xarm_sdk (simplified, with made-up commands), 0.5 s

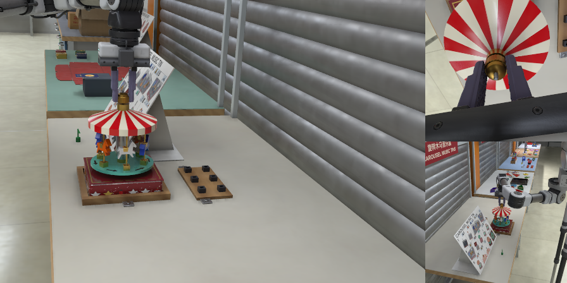R 642 -62 224, -1 0 -100, 100 0 -1, 25. Base. Camera 485 -1218 509, 30 90 -31, 95 -29 7
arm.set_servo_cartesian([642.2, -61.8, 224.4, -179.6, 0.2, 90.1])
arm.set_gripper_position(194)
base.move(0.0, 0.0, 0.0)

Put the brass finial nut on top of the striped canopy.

arm.set_servo_cartesian([643.0, -63.0, 224.6, -179.6, 0.2, 26.6])
arm.set_gripper_position(0)
